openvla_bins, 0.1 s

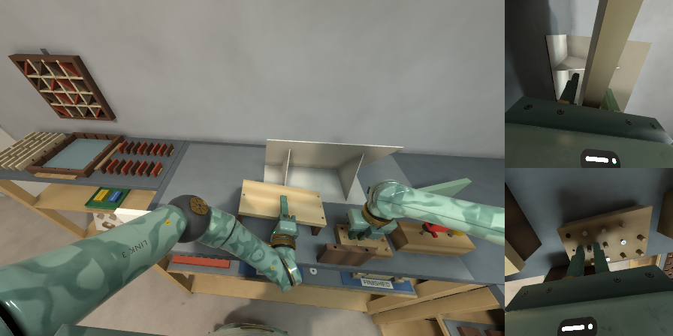R 331 217 579, 0 70 71, 100 6 -7, 17. L 98 118 609, 8 -71 70, 16 -68 -72, 36. Base. Head 5 46. Camera 627, 0 -70 -72

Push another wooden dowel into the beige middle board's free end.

128 128 128 128 128 128 1 128 128 128 128 128 128 83 128 128 128 128 128
